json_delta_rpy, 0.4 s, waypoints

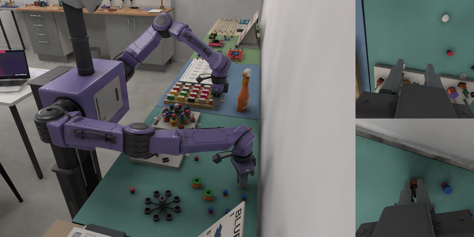R 681 -77 26, 12 6 -99, 45 -89 0, 11. L 529 266 146, 0 0 -100, 0 -100 0, 44. Base. Camera 638 -798 732, -23 82 -53, 96 27 -1

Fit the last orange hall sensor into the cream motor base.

{"right": {"position": {"x": -48.0, "y": 7.3, "z": 28.6}, "grip": 0.00}, "left": {"position": {"x": -0.3, "y": -0.4, "z": 0.1}, "rotation": {"roll": 0.0, "pitch": -0.4, "yaw": -0.8}}, "base": {"forward": -0.2, "left": 0.0, "turn_left": 0.0}}
